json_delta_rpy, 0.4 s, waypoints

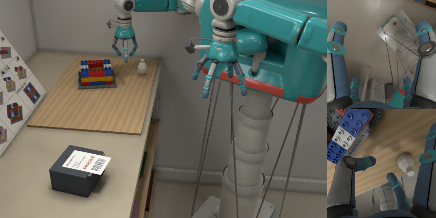R 32 -595 919, 0 0 -100, -67 74 0, 30, tips 0 -21 122, 88 0 116, 0 22 123, -87 0 116. L 354 -7 1091, 0 0 -100, 0 -100 0, 126, tips 0 73 123, 73 0 123, 0 -73 123, -73 0 123. Base. Camera 1184 359 1541, -72 -47 -51, -56 83 4

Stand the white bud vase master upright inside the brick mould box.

{"right": {"position": {"x": -65.2, "y": 41.9, "z": -3.6}, "rotation": {"roll": 0.5, "pitch": 0.2, "yaw": -3.6}, "grip": 0.26, "thumb": {"thumb_x": 0.0, "thumb_y": -1.7, "thumb_z": 0.4}, "index": {"index_x": 5.4, "index_y": 0.0, "index_z": -4.8}, "middle": {"middle_x": 0.0, "middle_y": 0.5, "middle_z": 0.4}, "ring": {"ring_x": -9.4, "ring_y": 0.0, "ring_z": -7.5}}, "left": {"position": {"x": 0.3, "y": 0.0, "z": -0.9}}, "base": {"forward": 0.3, "left": 0.0, "turn_left": 0.0}}
